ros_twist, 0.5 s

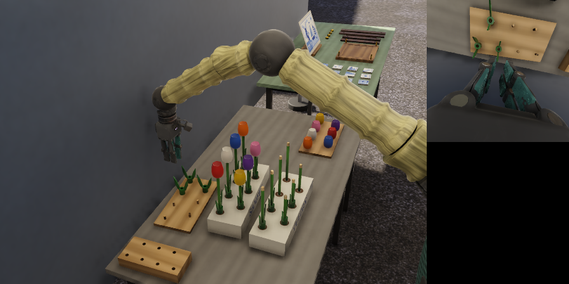R 780 -725 184, -1 1 -100, 51 86 0, 19. Base. Camera 619 574 1043, 1 -85 -53, -100 3 -5

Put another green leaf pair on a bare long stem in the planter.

twist: {linear: {x: 0.010, y: -0.005, z: -0.112}, angular: {x: -0.01, y: 0.00, z: 0.26}}
gripper: {position: 0.019}
cmd_vel: {linear: {x: 0.000, y: 0.000}, angular: {z: 0.000}}
